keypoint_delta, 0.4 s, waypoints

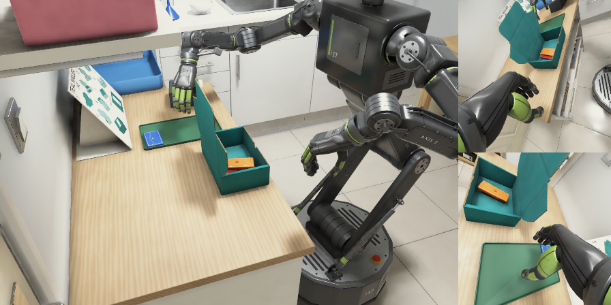R -156 663 1224, 1 100 1, -24 1 -97, 75, tips 15 1 124, 21 92 125, 4 92 125, -13 92 121, -28 93 108. L 219 597 746, 1 100 1, 87 0 -49, 31, tips 15 -24 124, 21 -70 126, 4 -70 125, -12 -70 122, -27 -72 110. Base. Camera 1589, -2 59 81, 100 3 0

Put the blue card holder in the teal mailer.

R392516453552499460447500545t500500500m500500500r500500500l500501500 L500500498504501499496501503t501500500i500500500m500500500l500500500 B500500500
